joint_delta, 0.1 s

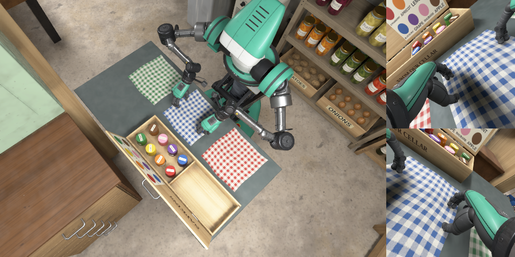R joints 84 54 -63 138 48 -91 77, 475 -96 16, 3 11 -99, 100 0 3, 48, tips 15 15 124, 24 78 125, 6 78 126, -10 40 66, -21 39 60. L joints 71 51 -49 135 48 -89 61, 487 100 16, 1 -11 -99, -99 14 -3, 47, tips 15 -16 124, 24 -78 125, 6 -78 126, -10 -41 66, -22 -39 60. Torso joints 112. Base. Camera 922 387 1264, -29 -24 -93, -73 68 5

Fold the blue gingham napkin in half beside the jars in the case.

R495501496498493505500499t500501500i500501500m500500500r500499499l500500499 L496501498499495504500499t500500500i500500500m500500500r500500500l500500500 B500500500
